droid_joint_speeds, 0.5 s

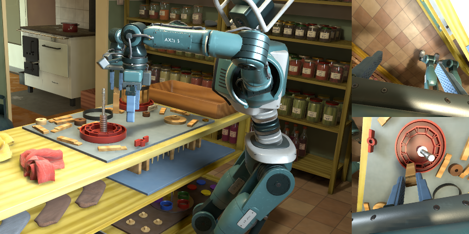R joints 106 32 -105 77 -73 85 -42, 546 -176 1018, 1 6 -100, 100 -8 0, 24. L joints -20 117 26 96 115 -91 17, 409 430 1100, 0 0 -100, 0 -100 0, 110. Torso joints 388. Base. Camera 286 1582 1446, 0 -96 -29, -100 -2 6

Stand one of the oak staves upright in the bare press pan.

[-0.23, -0.78, -0.01, -0.97, -0.02, -0.01, 0.28, 0.79, 0.01, 0.00, 0.00, 0.01, 0.00, 0.00, 0.01, 0.00, 0.000, 0.000, 0.000, 0.000]
